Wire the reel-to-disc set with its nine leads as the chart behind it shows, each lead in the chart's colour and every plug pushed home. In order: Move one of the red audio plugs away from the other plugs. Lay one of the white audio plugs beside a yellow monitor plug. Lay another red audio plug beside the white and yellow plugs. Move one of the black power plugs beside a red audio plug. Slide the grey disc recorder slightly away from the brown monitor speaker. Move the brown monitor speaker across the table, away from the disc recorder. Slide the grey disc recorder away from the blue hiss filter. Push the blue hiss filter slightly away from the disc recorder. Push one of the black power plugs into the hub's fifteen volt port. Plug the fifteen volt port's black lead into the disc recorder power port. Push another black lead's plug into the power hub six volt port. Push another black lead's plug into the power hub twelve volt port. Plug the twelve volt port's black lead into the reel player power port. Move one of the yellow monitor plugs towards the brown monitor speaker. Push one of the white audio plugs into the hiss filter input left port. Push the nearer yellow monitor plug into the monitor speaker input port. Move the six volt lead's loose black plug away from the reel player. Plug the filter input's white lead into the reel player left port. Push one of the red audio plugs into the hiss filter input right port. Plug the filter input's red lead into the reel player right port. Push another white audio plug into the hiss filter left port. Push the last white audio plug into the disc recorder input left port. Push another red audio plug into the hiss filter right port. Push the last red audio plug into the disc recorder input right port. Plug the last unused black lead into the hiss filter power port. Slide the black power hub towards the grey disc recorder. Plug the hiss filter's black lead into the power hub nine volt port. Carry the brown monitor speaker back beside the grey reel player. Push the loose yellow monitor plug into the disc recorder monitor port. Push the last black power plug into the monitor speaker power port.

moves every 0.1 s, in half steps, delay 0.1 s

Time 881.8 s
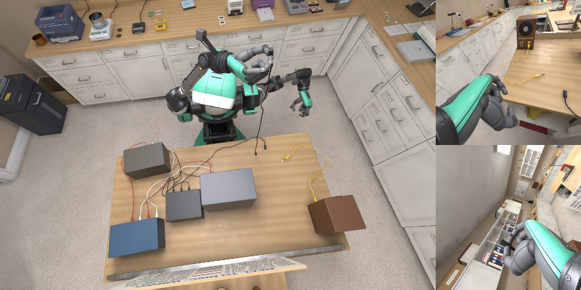C565 R529592352592460503503500400001t519535606i519556608m507546562r490543555l478542550e445682392 L600744409464588469434500575017t517476607i517431608m506457574r490460566l479461560e587770491

B501438500
B501443500
B501449500
B500455499
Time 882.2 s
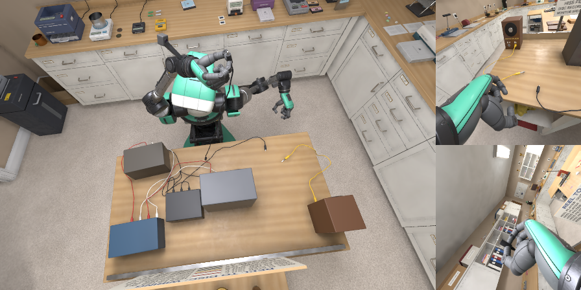C565 R504592349591460503503500400001t519535606i519556608m507546562r490543555l478542550e419682389 L575744406464588469434500575017t517476607i517431608m506457574r490460566l479461560e561770488

B500462499
B500469500
B501477500
B500484500
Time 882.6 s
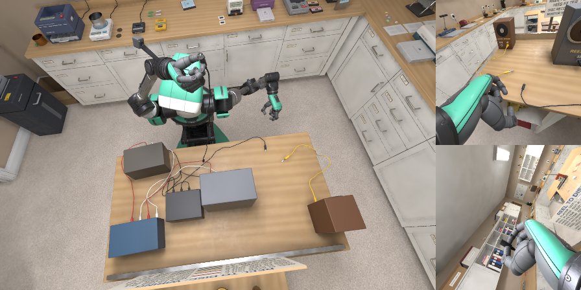C565 R489592347591460503503500400001t519535606i519556608m507546562r490543555l478542550e402682387 L560744404464588469434500575017t517476607i517431608m506457574r490460566l479461560e545770486

B500492500
hold
hold
hold
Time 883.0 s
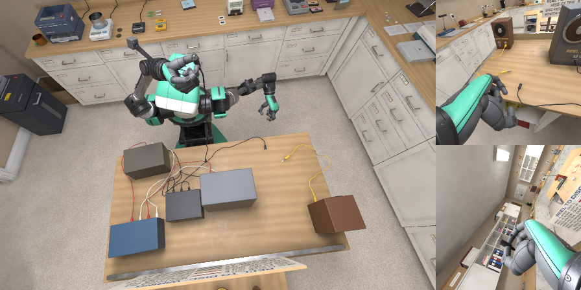C565 R486592347592460503503500400001t519535606i519556608m507546562r490543555l478542550e398682386 L557744404464588469434500575017t517476607i517431608m506457574r490460566l479461560e541770485

hold
hold
hold
hold
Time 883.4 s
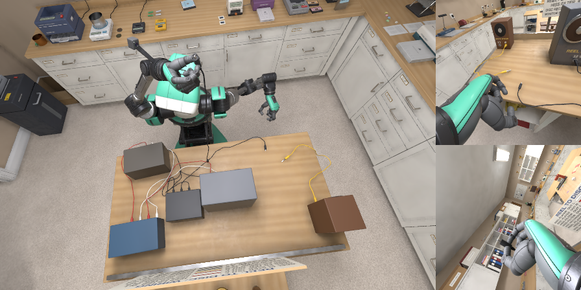C565 R486592347592460503503500400001t519535606i519556608m507546562r490543555l478542550e398682386 L557744404464588469434500575017t517476607i517431608m506457574r490460566l479461560e541770485

hold
hold
hold
hold
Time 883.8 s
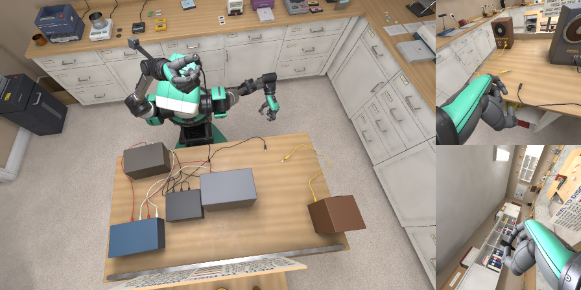C565 R487592347592460503503500400001t519535606i519556608m507546562r490543555l478542550e398682386 L557744404464588469434500575017t517476607i517431608m506457574r490460566l479461560e541770485

hold
hold
hold
hold
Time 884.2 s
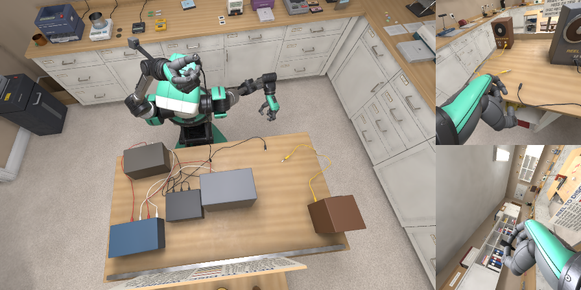C565 R487592347592460503503500400001t519535606i519556608m507546562r490543555l478542550e398682386 L557744404464588469434500575017t517476607i517431608m506457574r490460566l479461560e541770485

hold
hold
hold
hold
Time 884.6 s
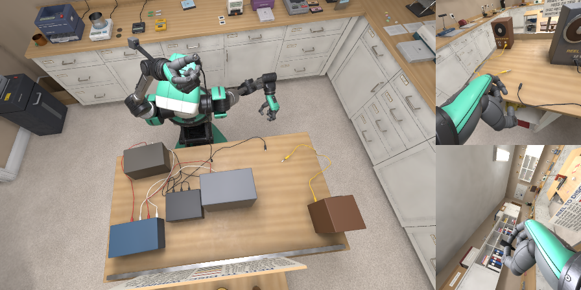C565 R487592347592460503503500400001t519535606i519556608m507546562r490543555l478542550e398682386 L557744404464588469434500575017t517476607i517431608m506457574r490460566l479461560e541770485

hold
hold
hold
hold
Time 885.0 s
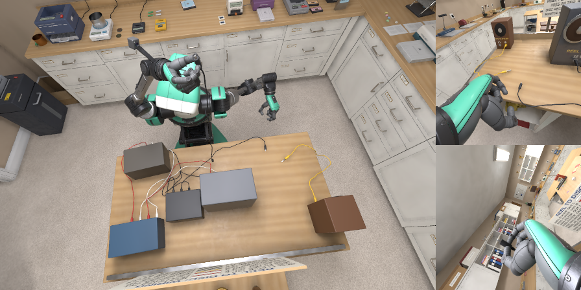C565 R487592347592460503503500400001t519535606i519556608m507546562r490543555l478542550e398682386 L557744404464588469434500575017t517476607i517431608m506457574r490460566l479461560e541770485

hold
hold
hold
hold
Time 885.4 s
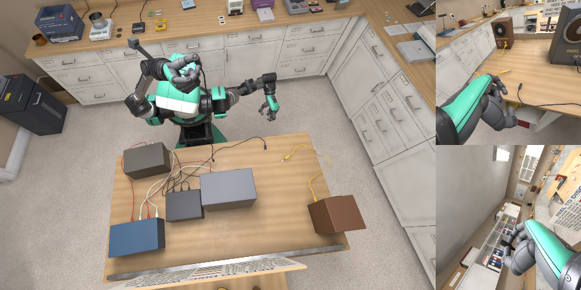C565 R487592347592460503503500400001t519535606i519556608m507546562r490543555l478542550e398682386 L557744404464588469434500575017t517476607i517431608m506457574r490460566l479461560e541770485

hold
hold
hold
hold
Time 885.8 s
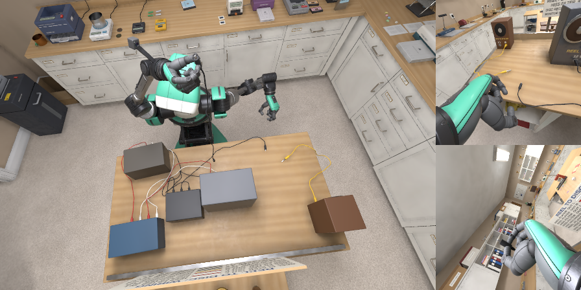C565 R487592347592460503503500400001t519535606i519556608m507546562r490543555l478542550e398682386 L557744404464588469434500575017t517476607i517431608m506457574r490460566l479461560e541770485

hold
hold
hold
hold
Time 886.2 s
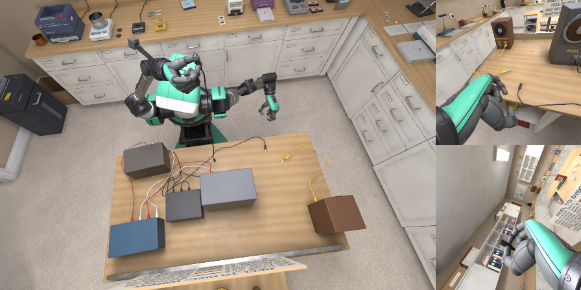C565 R487592347592460503503500400001t519535606i519556608m507546562r490543555l478542550e398682386 L557744404464588469434500575017t517476607i517431608m506457574r490460566l479461560e541770485

Rt500511494
hold
hold
hold
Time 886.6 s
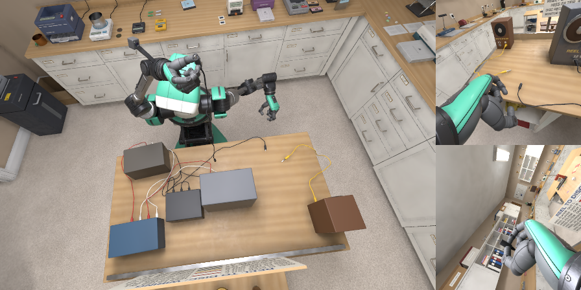C565 R487592347592460503503500400001t518535606i519556608m507546562r490543555l478542550e398682386 L557744404464588469434500575017t517476607i517431608m506457574r490460566l479461560e541770485

hold
hold
hold
hold
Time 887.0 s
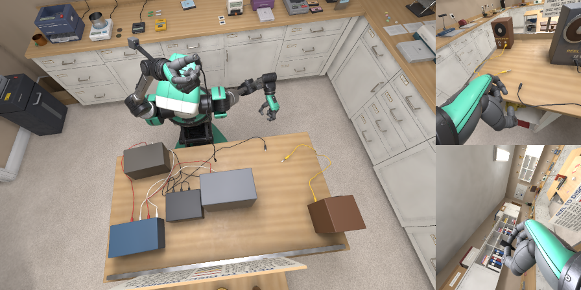C565 R487592347592460503503500400001t518535606i519556608m507546562r490543555l478542550e398682386 L557744404464588469434500575017t517476607i517431608m506457574r490460566l479461560e541770485

hold
hold
hold
R505504502
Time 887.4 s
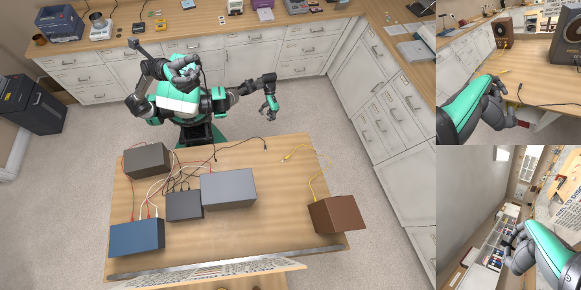C565 R487592347592460503503500400001t518535606i519556608m507546562r490543555l478542550e398682386 L557744404464588469434500575017t517476607i517431608m506457574r490460566l479461560e541770485

R514510503501498502500
R526516504500496504500e502498504
R536522506500496504500e501496506
R539526509500496504500e502498505
